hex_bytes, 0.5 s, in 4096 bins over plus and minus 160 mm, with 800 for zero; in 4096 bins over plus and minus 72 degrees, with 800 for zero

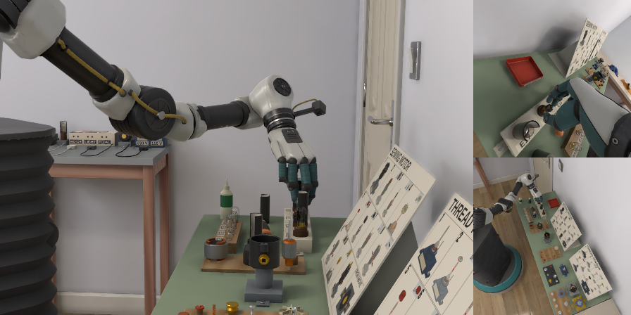R 128 286 1353, 0 100 0, 37 0 -93, 21, tips 15 29 124, 24 64 125, 7 64 125, -10 40 66, -21 39 59. Base. Camera 357, 0 15 99, 100 -1 0

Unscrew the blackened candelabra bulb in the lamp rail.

8077F680C7FF7FD7E3EDA7FF8428018017A58028007A5801800800800800800800800800800
